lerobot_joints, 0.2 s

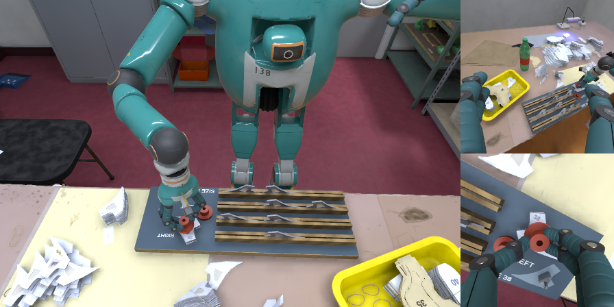R joints 54 42 -36 86 56 -96 98, 532 -233 82, 11 1 -99, 50 -86 4, 15, tips 0 -16 144, 12 16 146, -12 16 146. L joints 49 83 11 136 -92 77 -47, 405 221 497, 76 -41 -50, -44 -90 7, 126, tips 0 75 145, 12 -74 147, -12 -74 147. Torso joints 482. Base. Camera 881 -97 716, -67 -4 -74, -5 100 -1
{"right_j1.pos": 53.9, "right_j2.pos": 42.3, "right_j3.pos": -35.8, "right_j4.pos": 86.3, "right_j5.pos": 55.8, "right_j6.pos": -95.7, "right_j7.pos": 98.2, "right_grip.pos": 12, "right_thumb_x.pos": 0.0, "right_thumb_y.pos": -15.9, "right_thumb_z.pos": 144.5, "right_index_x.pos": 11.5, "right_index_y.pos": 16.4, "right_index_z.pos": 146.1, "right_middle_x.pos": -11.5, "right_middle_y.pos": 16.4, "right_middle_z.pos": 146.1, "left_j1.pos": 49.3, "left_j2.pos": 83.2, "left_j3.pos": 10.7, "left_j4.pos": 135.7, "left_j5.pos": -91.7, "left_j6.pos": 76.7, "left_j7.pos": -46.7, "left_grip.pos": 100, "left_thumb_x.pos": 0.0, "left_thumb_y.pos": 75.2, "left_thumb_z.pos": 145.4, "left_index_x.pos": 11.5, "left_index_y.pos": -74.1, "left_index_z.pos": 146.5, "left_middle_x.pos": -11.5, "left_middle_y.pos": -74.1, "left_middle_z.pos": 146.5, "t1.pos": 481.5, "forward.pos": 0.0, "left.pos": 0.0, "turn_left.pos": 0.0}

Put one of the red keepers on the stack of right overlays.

{"right_j1.pos": 54.2, "right_j2.pos": 41.8, "right_j3.pos": -36.0, "right_j4.pos": 85.3, "right_j5.pos": 56.2, "right_j6.pos": -96.2, "right_j7.pos": 97.9, "right_grip.pos": 0, "right_thumb_x.pos": 0.0, "right_thumb_y.pos": 2.1, "right_thumb_z.pos": 135.9, "right_index_x.pos": 11.5, "right_index_y.pos": 0.6, "right_index_z.pos": 140.2, "right_middle_x.pos": -11.5, "right_middle_y.pos": 0.7, "right_middle_z.pos": 140.2, "left_j1.pos": 49.2, "left_j2.pos": 83.2, "left_j3.pos": 10.7, "left_j4.pos": 135.7, "left_j5.pos": -91.7, "left_j6.pos": 76.7, "left_j7.pos": -46.8, "left_grip.pos": 100, "left_thumb_x.pos": 0.0, "left_thumb_y.pos": 75.2, "left_thumb_z.pos": 145.4, "left_index_x.pos": 11.5, "left_index_y.pos": -74.1, "left_index_z.pos": 146.5, "left_middle_x.pos": -11.5, "left_middle_y.pos": -74.1, "left_middle_z.pos": 146.5, "t1.pos": 481.5, "forward.pos": 0.0, "left.pos": 0.0, "turn_left.pos": 0.0}
